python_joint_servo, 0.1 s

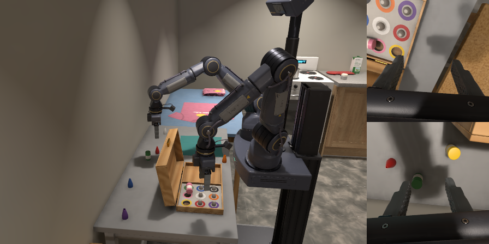R joints -27 58 -16 62 -6 67 9, 584 -37 174, -1 -1 -100, -20 98 0, 50. L joints 34 6 7 120 -26 47 5, 320 380 183, 0 0 -100, -26 97 0, 70. Torso joints 578. Base. Camera 311 1249 783, 9 -92 -38, -99 -10 0
right.servo_j([-0.476, 1.018, -0.276, 1.089, -0.109, 1.173, 0.160])
right.gripper.move(0.050)
left.servo_j([0.593, 0.113, 0.125, 2.088, -0.451, 0.829, 0.082])
left.gripper.move(0.070)
torso.move(0.578)
base.move(0.000, 0.000, 0.000)

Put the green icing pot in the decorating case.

right.servo_j([-0.384, 1.153, -0.258, 0.966, -0.109, 1.130, 0.087])
left.servo_j([0.593, 0.113, 0.124, 2.088, -0.453, 0.828, 0.082])
